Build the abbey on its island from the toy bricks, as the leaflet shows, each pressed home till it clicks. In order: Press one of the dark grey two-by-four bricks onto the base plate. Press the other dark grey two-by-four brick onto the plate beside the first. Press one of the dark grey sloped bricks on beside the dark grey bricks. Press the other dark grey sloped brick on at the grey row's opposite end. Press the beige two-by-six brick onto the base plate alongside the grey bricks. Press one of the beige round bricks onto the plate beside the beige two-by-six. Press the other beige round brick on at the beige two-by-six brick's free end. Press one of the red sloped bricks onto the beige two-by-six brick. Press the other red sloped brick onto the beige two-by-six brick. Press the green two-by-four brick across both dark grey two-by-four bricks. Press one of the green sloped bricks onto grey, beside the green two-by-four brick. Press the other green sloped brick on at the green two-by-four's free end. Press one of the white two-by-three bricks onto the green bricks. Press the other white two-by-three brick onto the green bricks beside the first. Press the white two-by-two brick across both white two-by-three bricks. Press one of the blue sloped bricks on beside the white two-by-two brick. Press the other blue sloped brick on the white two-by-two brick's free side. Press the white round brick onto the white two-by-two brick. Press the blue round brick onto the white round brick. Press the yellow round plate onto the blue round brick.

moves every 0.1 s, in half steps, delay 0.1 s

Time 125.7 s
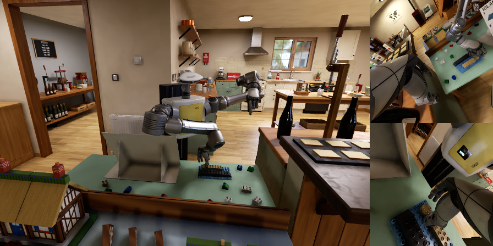C518 R528647506505599511459492591051t513517634i525585635m506585635r489543571e464566456 L603574543500600500513500599034t513484634i516415635m507453580r489456571e646560639

R499520504
R499516504
R498510502
hold
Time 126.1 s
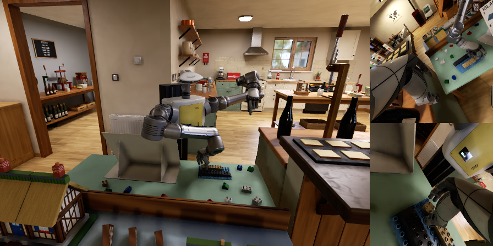C518 R528651507506598516457488590051t513517634i525585635m506585635r489543571e463571455 L603574543500600500513500599034t513484634i516415635m507453580r489456571e646560639

R498500502500500498500
hold
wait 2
Rt501503500i500497500m500497500
Rt501507500i500493500m500493500
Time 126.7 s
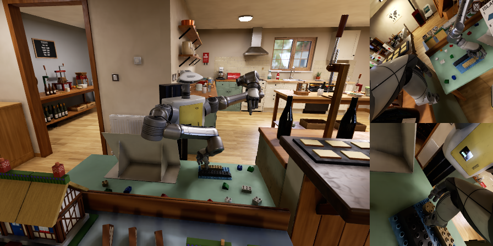C518 R528651507507598516457488590051t513517634i525585635m506584635r489543571e463572455 L603574543500600500513500599034t513484634i516415635m507453580r489456571e646560639

Rt502510500i500490500m501490500
Rt502511500i500489500m501489500
Rt500504499i500498500m500498499
Rt501518495i499492498m499492497r500500498
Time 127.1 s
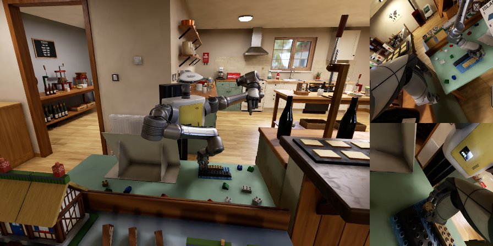C518 R528651507507598516457488590029t515528634i526573635m507573635r489543571e463572455 L603574543500600500513500599034t513484634i516415635m507453580r489456571e646560638

R498500500t503530489i498486495m499486494r500500497
Rt504536485i498481494m499481493r500500497
Rt503534486i498481494r500500497
Rt503534486r500500497
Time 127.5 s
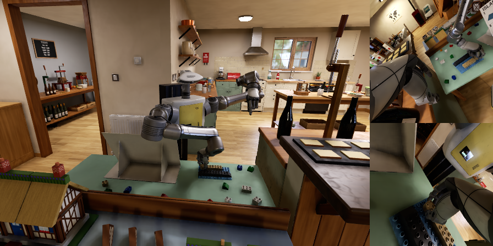C518 R528652507507598516457488590023t516532633i526572634m506572634r489543568e463572455 L603574543500600500513500599034t513484634i516415635m507453580r489456571e646560638

Rt503531488i498484495m500484494r500500497
Rt502527490i498487496m500487495r500501497
Rt501522492i498490497m500490496r500501497
Rt501519494i498491498m500491497r500501497
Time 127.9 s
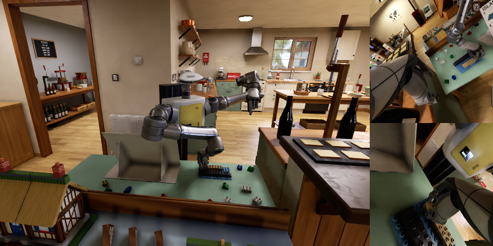C518 R528652507507598516457488590023t516532633i526571634m506571634r489544564e463572455 L603575543500600500513500599034t513484634i516415635m507453580r489456571e646560639

Rt500516495i499493498m500492497
Rt500514496m500493498r500501498
Rt500513497i499493499
Rt500513497i499494499m500494498r500502499
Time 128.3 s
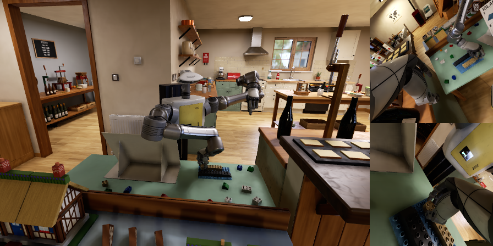C518 R528652507507598516457488590024t515531633i526572635m506571635r489545561e463572455 L603575543500600500513500599034t513484634i516415635m507453580r489456571e646560639

Rt500514496m500493498
R500492502491500504500t501523492i498489497m500489496
R501480506474498512500t501527490i498487496m500487495e538456506
R502460508470504512500t502529489i498484495m500485494
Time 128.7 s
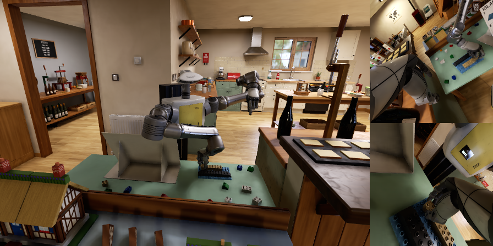C518 R528651506504599511458491590024t515532633i525572635m506571635r489547560e464571455 L603574543500600500513500599034t513484634i516415635m507453580r489456571e646560639

R499440506483514508500t502529489
R496448503496522501500t502529489
R496476503500526500500t502528490i498486496
R496512503500524500500t501526491m499486495
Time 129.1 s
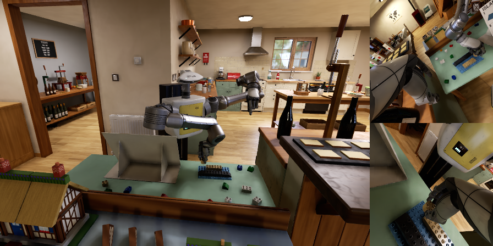C518 R528641507500600500468500595023t516532633i526571635m507571635r489547560e465560457 L603574543500600500513500599034t513484634i516415635m507453580r489456571e646560639

R498540502500514500500t501525491i498487496e497518496
R498546502t501524492i498488497m500487496e507520496
R498534502t501523492m500488496
R496518501t501522493i498489497
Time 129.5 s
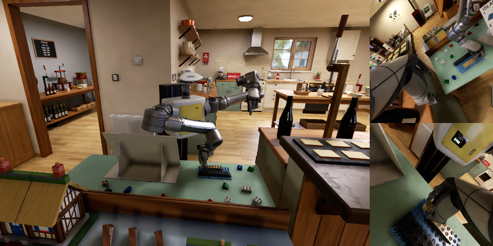C518 R528648508499600500476500597023t515531634i526571635m507571635r489547560e464563456 L604575543500600500513500599034t513484634i516415635m507453580r489456571e646560638

R498508500500502500500t500521494m500489496
Rt500520494i498490497
R498498500t500519494i498491497m500490496
Rt500519494m499491496
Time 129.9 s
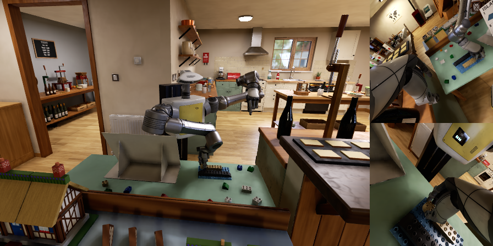C518 R528650508499600500477500597024t515531634i526571635m507571635r489547560e464564456 L603574543500600500513500599034t513484634i516415635m507453580r489456571e646560638

R500500502500500498500t500518495i498492498
R503502504500504498500t500519494i498491498
R503502504500506498500t501521493i498490497m500490496
R501504504t501522493
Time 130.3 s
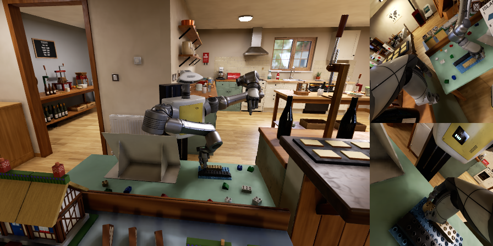C518 R529651508500600500479500598024t515531634i525571635m506571635r489547560e464564456 L603575543500600500513500599034t513484634i516415635m507453580r489456571e646560638

R500504500t501522493m500489496
R498502492t501523492i499489497
R499500494t501523492
R499500504t501523492
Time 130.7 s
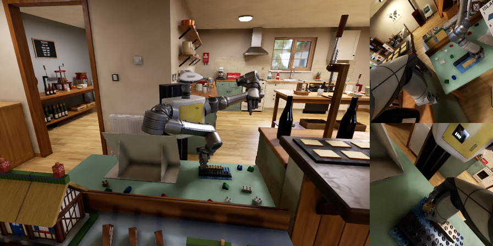C518 R529651507500600500480500598023t515531634i526571635m507571635r489547560e464565456 L603575543500600500513500599034t513484634i516415635m507453580r489456571e646560638

Rt500523492
R498500500t500523493
R497504496t500523493
R496510499t500522493
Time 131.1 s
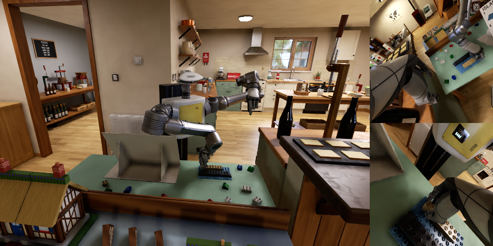C518 R529651507500600500480500598023t515531634i526571635m507571635r489547560e464565456 L603574543500600500513500599034t513484634i516415635m507453580r489456571e646560638

R496514501t500522493
R496518501t500521493i498490497
R496518501t500521493
Rt500522493m500490497
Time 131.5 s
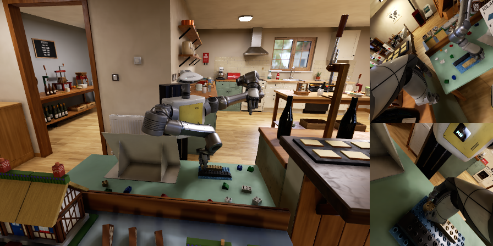C518 R529653508501600500480500598023t515530634i526570635m507570634r489547560e464566456 L603574543500600500513500599034t513484634i516415635m507453580r489456571e646560638

Rt503527491i498489497m500488496
Rt503531489i498487496m499487495
R496514499t503532488i498486496m499486495
R496510499t501516495i499493498m500493498 L501498506
R496502499t500499500i499500500m501500500 L505498515
R496498501i500501500m501500500 L513498534
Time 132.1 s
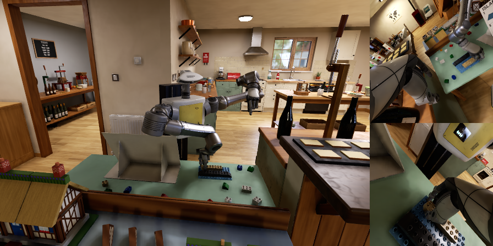C518 R529653508501600500480500598024t515530633i526570635m506570634r489547560e464567456 L604575544500600500513500599034t513484634i516415635m507453580r489456571e646560639

R496494501t500499500m500501500 L524496556
R496490501i500501500 L536496582
R498486500t500499500m500501500 L546498601
R498476500t499496500i500505500m500505500e498480502 L549498608
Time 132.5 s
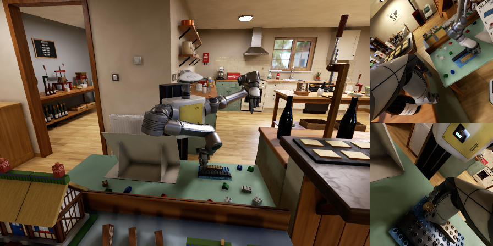C518 R529652507500600500480500598028t515528634i526572635m507572634r489547560e463566456 L611575557500600500513500599034t513484634i516415635m507453580r489456571e640557657

R498462498500504500500t499491500i500510500m500510500r500498505 L546496603e353394627
R497454476500514500500t498489500i500512500m500512501r500497507 L539494588
R497454439500528500500r500497507 L533496569
R499462406500544500500i500504501r500499506 L525500550
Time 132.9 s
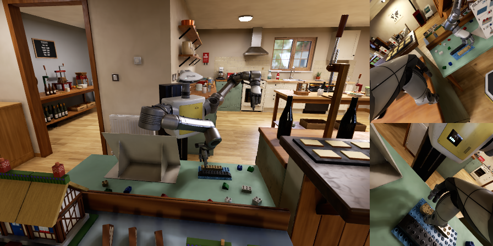C518 R529644504501600500487500599048t513518634i526583635m507583635r489544566e460561456 L620574577500600499513501599034t513484634i516415635m507453580r489456571e612537685

R497472386500560500500 L515498534
R493478379500572500500m500501500e421484514 L506498519
R489478378500580500500r500500501 L500498508
R478468386498582500500
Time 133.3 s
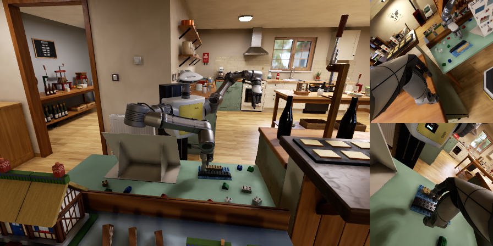C518 R528638480500600500533500595053t513516634i526585636m507585635r489544571e444558459 L624574583500600500513501599034t513484634i516415635m507453580r489456571e603535690

R463454401498582500500
R447434421498584498500e400462548
R435420444498584498500e389456564
R428408466498582498500
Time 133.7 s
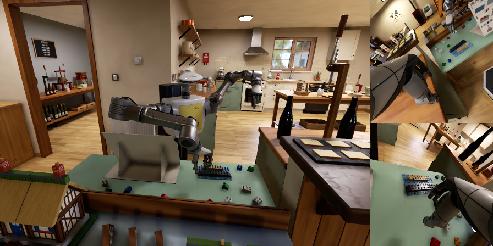C518 R519627460500600500581500558053t513516634i526585636m507586635r489543571e424552466 L624574583500600500513500599034t513484634i516415635m507453580r489456571e603535690

R421402484500578500500
R422404498500570500500
R427412503500560500500
R438426505500546500500
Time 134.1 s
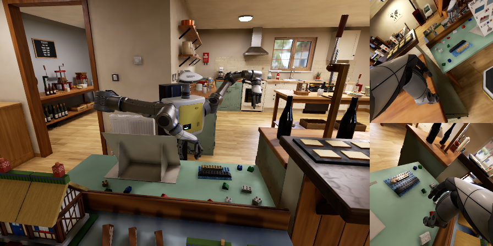C518 R503607457500600499600500507053t513516634i526585636m507586635r489543571e400547484 L623574583500600500513500599034t513484634i516415635m507453580r489456571e604535690

R450440506502530502500
R464454505502516502500
R476470503500506502500
R486484501
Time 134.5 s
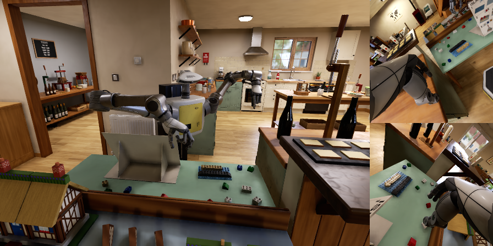C518 R493595458500600500599500487053t513516634i526585636m507586635r489543571e389549495 L624574583500600500513500599034t513484634i516415635m507453580r489456571e604535690

R494492501
hold
hold
hold
hold
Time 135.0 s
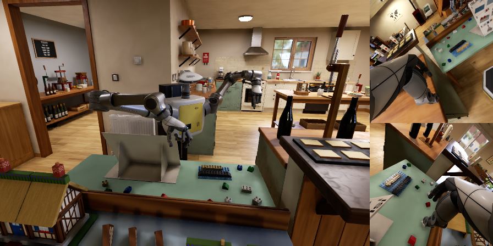C518 R492594458500600499599500487053t513516634i526585636m507586635r489543571e388550496 L624574583500600500513500599034t513484634i516415635m507453580r489456571e604535690

hold
L498498500
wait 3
B501496495
B502486482
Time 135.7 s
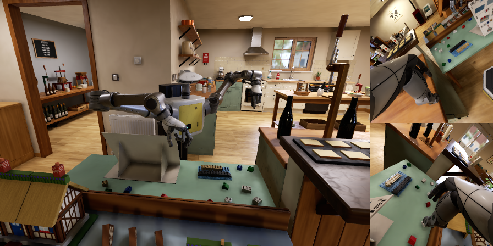C518 R492594458500600499599500487053t513516634i526585636m507586635r489543571e388550496 L623574583500600500513500599034t513484634i516415635m507453580r489456571e604535690

B503473464
B503461449
B504454440
L492496500 B504454440
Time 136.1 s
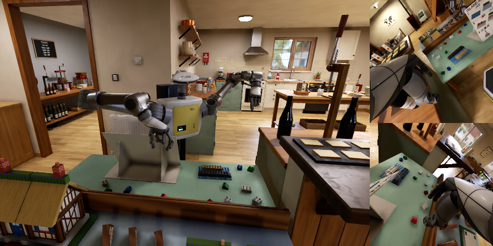C518 R466594450499600499597501476053t513516634i526585636m507586635r489543571e371550500 L611574559499600500524500597034t513484634i516415635m507453580r489456571e604535672

B504459447
B503470461
B502485479
hold
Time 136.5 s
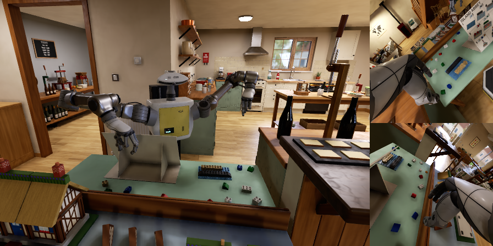C518 R432594445500600500593500463053t513516634i526585636m507586635r489543571e343550508 L590574533500600501538499593034t513484634i516414635m507453580r489456571e600535643

hold
hold
hold
hold
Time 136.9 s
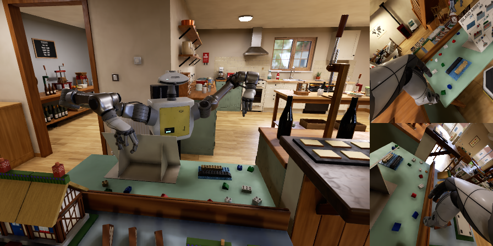C518 R433593446499600499593501462053t513516634i526585636m507586635r489543571e342550509 L592574534500600500538500593034t513484634i516415635m507453580r489456571e600535641

hold
hold
hold
hold
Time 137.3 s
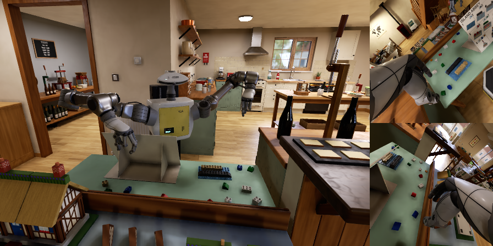C518 R433594446499600500593500462053t513516634i526585636m507586635r489543571e342550509 L591574533500600500538500593034t513484634i516415635m507453580r489456571e600535641

hold
R491506506500498500500t500501500i500499499
R482518512502496500500m500499500
R467534519502492498500
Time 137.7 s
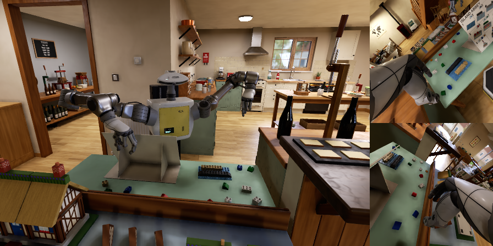C518 R432595446499600500593501463053t513516634i526584635m507586635r489543571e342550510 L592574533500600500538500593034t513484634i516415635m507453580r489456571e600535641

R454550526500486498500
R438568535500476500500
R429578541500468502500
R423586543500464502500
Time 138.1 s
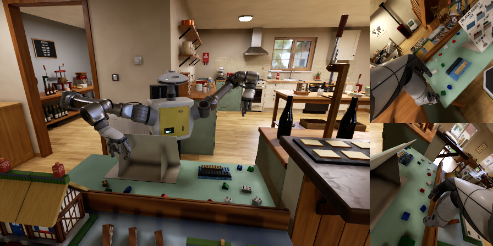C518 R421607452500600500597500476052t513516634i526584635m507585635r489543571e338553518 L591574533500600500538500593034t513484634i516415635m507453580r489456571e600535641

R421588543500462500500e486522540
R423590543500462500500
R427588542500462500500
R434586538500468502500
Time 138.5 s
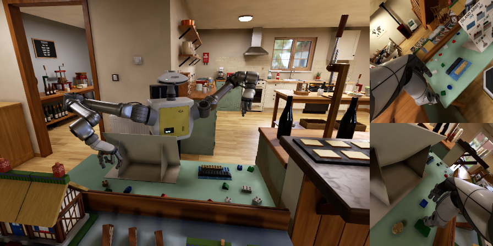C518 R405626461501600500600499503052t513516634i526584635m507585635r489543571e334557528 L591574533500600500538500593034t513484634i516415635m507453580r489456571e600535641

R445578532500476502500
R460568523500484502500
R473556516500490502500
R488540509
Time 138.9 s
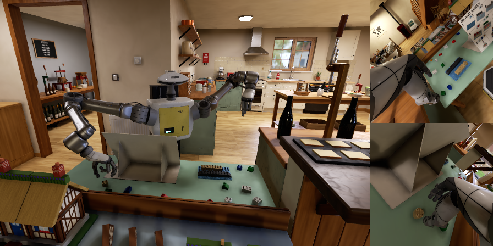C518 R395643467501600500598499519052t513516634i526584635m507585635r489543571e334557529 L591574533500600500538500593034t513484634i516415635m507453580r489456571e600535641

R495524503
R500510502
R500502502
hold
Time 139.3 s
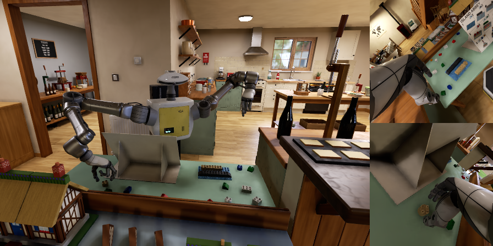C518 R393648468500600500598500520052t513516634i526584635m507585635r489543571e335557527 L591574533500600500538500593034t513484634i516415635m507453580r489456571e600535641

hold
R499506504498498500500t500502500i500499500m500499500
R499516506498496500500t501505500i500495500m500495500
R499522506t501508500i500492500m500492500
R499524504t502510500i500490500m500490500
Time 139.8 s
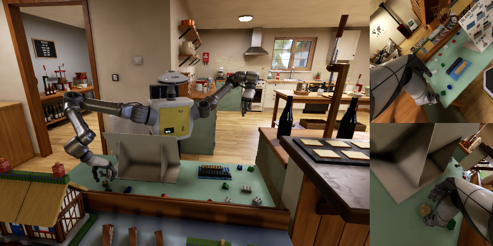C518 R393649468500600500598500522048t513518634i526583635m507583635r489543571e335557526 L591574533500600500538500593034t513484634i516415635m507453580r489456571e600535641

R500518502t502510500i500489500m500489500
R500510502t501509500i500497500m500495500
R500504502t500502500i500497500m500495500
Rt500505499i499497500m500497499
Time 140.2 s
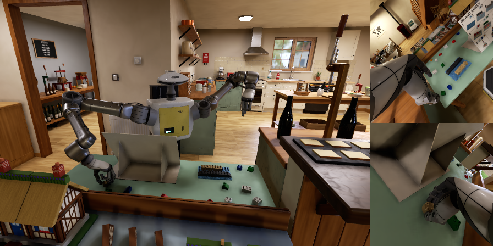C518 R393653469500600500598500522027t515528634i526572635m507572635r489543571e335556524 L591574533500600500538500593034t513484634i516415635m507453580r489456571e600535641

Rt502521493i498488497m499489496r500500498
Rt504534486i497483494m499484492r500500497
Rt503532487m499485493r500500497
Rt503531488i498483494m500484493r500500497
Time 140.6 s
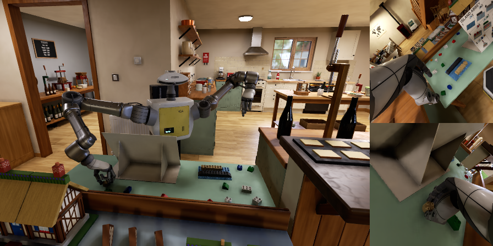C518 R393654469500600500598500522023t515531633i526571635m506570635r489544569e335556524 L591574533500600500538500593034t513484634i516415635m507453580r489456571e600535641

Rt503530489m500485494r500500497
Rt502529490i498483495r500500497
R500496502t502526491i497485496m500487495r500501497
R502486502500498500500t501524492i497487496m500488496r500501497
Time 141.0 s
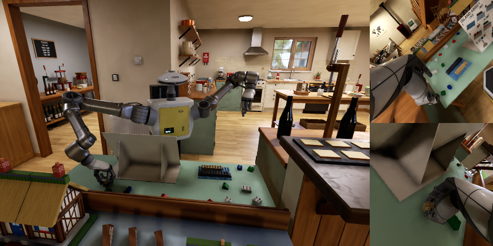C518 R393654469500600500598500522023t515531633i526570635m506570634r489544565e335556524 L591574533500600500538500593034t513484634i516415635m507453580r489456571e600535641

R510472500t501522493i498488496m500489496r500501497
R532458497500496500500t501520494i498489497m500490497r500501497e498502502
R560448494500494500500t500518495m500491497e503502485
R586442492500490500500t500518495i498490497r500501499
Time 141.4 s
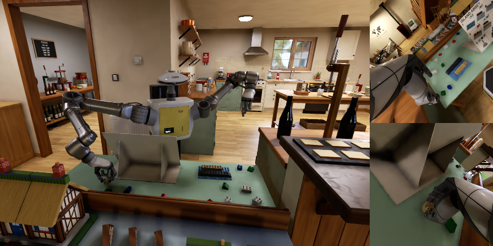C518 R396649468500600500597500523023t515530634i526570635m507570635r489545562e335556525 L591574533500600500538500593034t513484634i516415635m507453580r489456571e600535641

R606440490500488500500t500517495i499491497m500492497r500501499
R616440488500486500500t500517495
R620444489502486498500t500517495
R622448489502484498500t500519494i498490497m499491496
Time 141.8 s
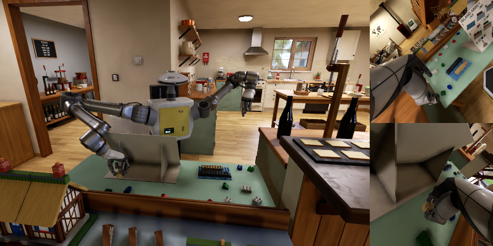C518 R417636466499600500595501532024t515530634i526570635m507570635r489546560e339554513 L592574533500600500538500593034t513484634i516415635m507453580r489456571e600536641

R622450489500482498500t501521494m499490496e567464398
R622450487500482498500t501521494i498489497e579458400
R624448486500480498500t501522493e588460404
R625452490500480498500t501522493i498488497e598462410
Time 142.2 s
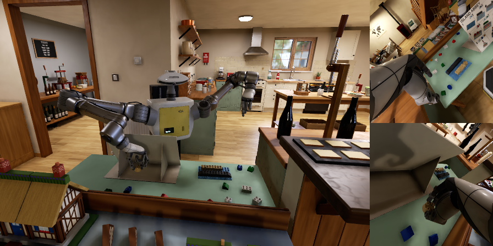C518 R443626462499600500590501543023t515530634i526570635m506569635r489546560e353547491 L591574533500600500538500593034t513484634i516415635m507453580r489456571e600535641

R626456496500480498500t500522493e606462419
R628466504500480498500t500522493e611468424
R628474514500480498500t500521493i498489496e616478431
R627486522499478496500t500521494e622484438
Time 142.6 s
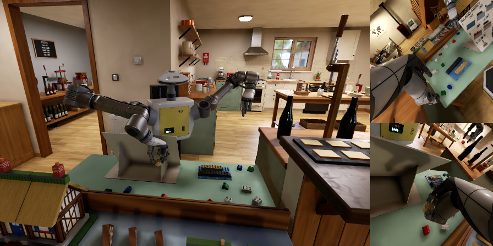C518 R470617461499600500583501556023t515530634i526570635m506569635r489546560e375539473 L592574533500600500538500593034t513484634i516415635m507453580r489456571e600535642

R627496533499478496500t500520494i499489497m500491497e625492445
R625508541500480498500t500521494e629498453
R621518550502480498500t500521494e629504461
R614528558502480498500t500520494e628510469
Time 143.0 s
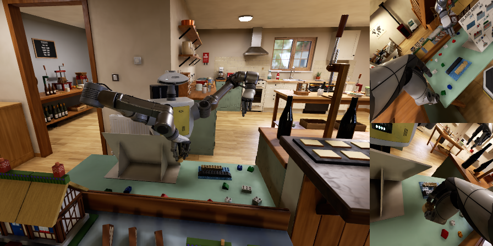C518 R497616467499600500573501569023t515530634i526570635m506570635r489546560e401536461 L592574533500600500538500593034t513484634i516415635m507453580r489456571e600535642

R609534561499480496500t499518495i498490497e628518477
R607538563499482496500t499517495m500492497e628522486
R608540567499482496500t499516495i498491497e629528493
R606542568500484498500t499516495e629534502
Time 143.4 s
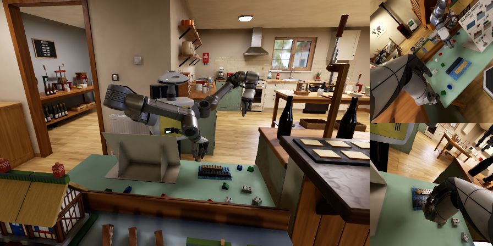C518 R521622479499600500562501578024t515530634i526570635m506570635r489546560e429538456 L592574533500600500538500593034t513484634i516415635m507453580r489456571e600535642

R606542566500484498500t499516495m500493497e627540510
R604544566500486498500t499519495m500492497e625544519
R601546565499486496500t499521494i498489497m500491497e620548526
R592550558499488496500t500523493m500490496e606552529
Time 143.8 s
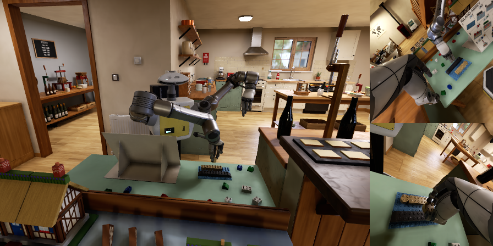C518 R544631494498600500552501585024t515529634i526570635m507569635r489546560e456546458 L592574533500600500538500593034t513484634i516415635m507453580r489456571e600535642

R580556549499492496500t500522493e594556529
R556558533500496498500t499521493e568554523
R530558518t499521494e542546514
R509546506t499520494m500491496e519534504
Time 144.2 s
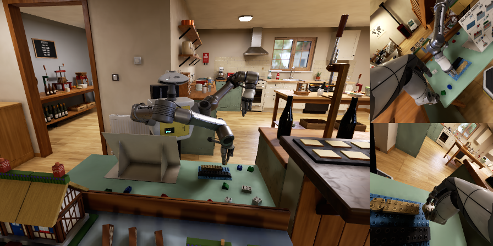C518 R562643504499600500546501589023t515530634i526570635m507570635r489546560e476556464 L592574533500600500538500593034t513484634i516415635m507453580r489456571e600535642

R500530500t499520494e508522500
R498514498t499519495i498490497m500492497e504512499
R498504500500500498500t499518495e502508500
R498498500t499518495e502506500
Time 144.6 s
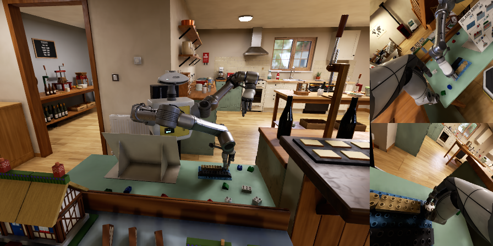C518 R563650505499600500546500589024t515530634i526570635m507570635r489546560e478561465 L592574533500600500538500593034t513484634i516415635m507453580r489456571e600535642

Rt499518495e502506500
Rt499518495
Rt499518495
R496498501t499518495
R492498500500504500500t499518495i499491497
